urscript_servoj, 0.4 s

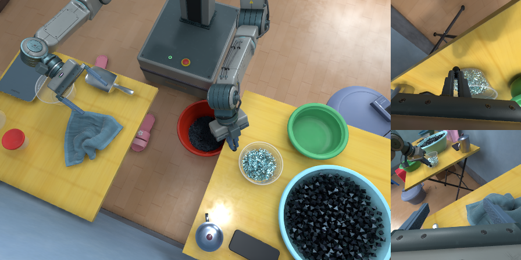R joints 26 0 79 59 -86 127, 667 -59 147, 20 85 -48, 90 -35 -25, 110. L joints 19 14 89 -7 -88 45, 634 421 66, 31 35 -88, -74 67 1, 7. Torso joints 590. Camera 883 411 919, -28 -14 -95, -36 93 -3
servoj([0.4615, -0.0053, 1.3799, 1.0239, -1.5016, 2.2102]) # right
rq_move(0) # right
servoj([0.3309, 0.2458, 1.5512, -0.1175, -1.5406, 0.7795]) # left
rq_move(239) # left
set_torso([0.590])

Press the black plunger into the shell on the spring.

servoj([0.4849, -0.0137, 1.3492, 1.0250, -1.5350, 2.1625]) # right
rq_move(107) # right
servoj([0.3195, 0.2113, 1.6110, -0.0857, -1.5446, 0.6319]) # left
rq_move(243) # left
